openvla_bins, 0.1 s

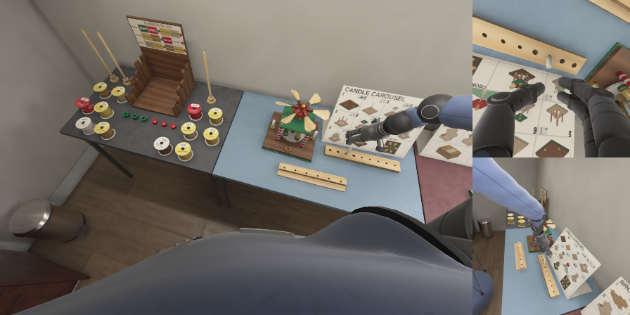R 571 -87 954, -3 14 99, -100 -2 -3, 23, tips 0 -23 176, 15 22 178, -15 22 178. Base. Camera 931, -1 -48 -88

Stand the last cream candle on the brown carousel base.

130 133 130 129 129 133 38 128 128 128 128 128 128 128 128 128 128 128 128
